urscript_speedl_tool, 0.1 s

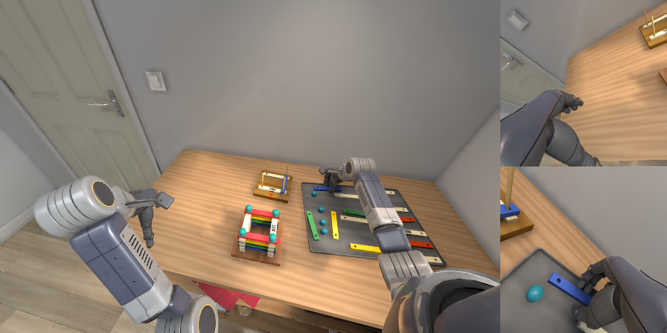R 343 600 582, 0 100 0, 6 0 100, 24, tips 15 27 125, 23 67 126, 6 66 125, -10 40 66, -22 39 59. L -243 423 289, 0 100 0, 13 0 -99, 96, tips 15 12 123, 21 -106 124, 4 -106 125, -13 -107 122, -28 -104 102. Base. Camera 626, 0 64 77, 100 0 0

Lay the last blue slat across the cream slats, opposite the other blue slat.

speedl(in_tool([0.011, 0.006, -0.024, 0.00, 0.00, 0.00]), a=5) # right
rq_move(191) # right
set_thumb([0.000, 0.000, 0.000]) # right
set_index([0.000, 0.000, 0.000]) # right
set_middle([0.000, 0.000, 0.000]) # right
set_ring([0.000, 0.000, 0.000]) # right
set_little([0.000, 0.000, 0.000]) # right
speedl(in_tool([0.000, 0.000, 0.000, 0.00, 0.00, 0.00]), a=5) # left
rq_move(0) # left
set_thumb([0.000, 0.000, 0.000]) # left
set_index([0.000, 0.000, 0.000]) # left
set_middle([0.000, 0.000, 0.000]) # left
set_ring([0.000, 0.000, 0.000]) # left
set_little([0.000, 0.000, 0.000]) # left
set_base([0.000, 0.000, 0.00])
